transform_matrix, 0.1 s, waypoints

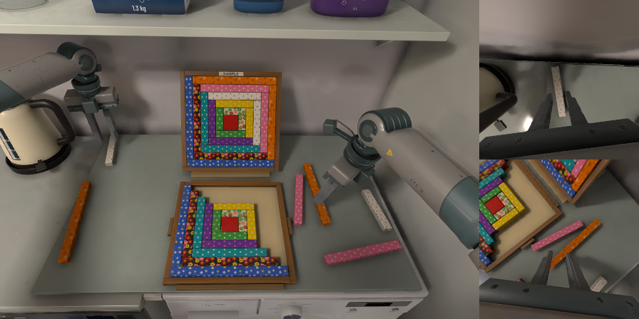R 654 -419 931, 15 18 -97, 78 -62 0, 33. L 798 243 917, 0 0 -100, 33 -94 0, 33. Base. Camera 174 -250 1492, 71 8 -70, 13 -99 2
right matrix: 0.607 0.781 0.145 0.654 0.760 -0.624 0.183 -0.419 0.233 0.000 -0.972 0.931; gripper: 0.033
left matrix: 0.942 0.334 0.001 0.798 0.334 -0.942 0.004 0.243 0.003 -0.004 -1.000 0.917; gripper: 0.033
base: 0.000 0.000 0.000

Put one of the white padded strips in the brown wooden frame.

right matrix: 0.863 0.500 0.075 0.665 0.495 -0.866 0.071 -0.511 0.100 -0.024 -0.995 0.924
left matrix: 0.942 0.334 0.001 0.799 0.334 -0.942 0.004 0.243 0.002 -0.004 -1.000 0.916
base: 0.000 0.001 -0.001
